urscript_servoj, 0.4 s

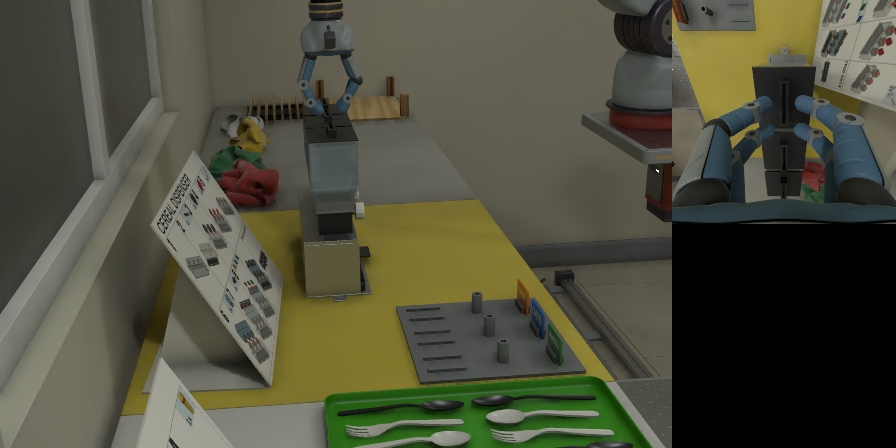R joints -16 46 67 0 67 14, 889 187 345, 0 0 -100, 100 3 0, 25, tips 19 -20 147, 18 20 147, -18 20 147, -18 -20 146. Torso joints 517. Base. Camera 976 1718 649, -5 -94 -33, -100 7 -4
servoj([-0.2710, 0.8007, 1.1645, 0.0044, 1.1775, 0.2429])
rq_move(205)
set_thumb([0.019, -0.020, 0.147])
set_index([0.018, 0.020, 0.147])
set_middle([-0.018, 0.020, 0.147])
set_ring([-0.018, -0.020, 0.146])
set_torso([0.517])
set_base([0.000, 0.000, 0.0000])

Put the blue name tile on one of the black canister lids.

servoj([-0.3353, 0.7215, 1.2869, 0.0046, 1.1335, 0.3069])
rq_move(223)
set_thumb([0.019, -0.016, 0.146])
set_index([0.018, 0.015, 0.146])
set_middle([-0.018, 0.014, 0.146])
set_ring([-0.018, -0.015, 0.146])
set_base([0.000, 0.000, -0.0001])
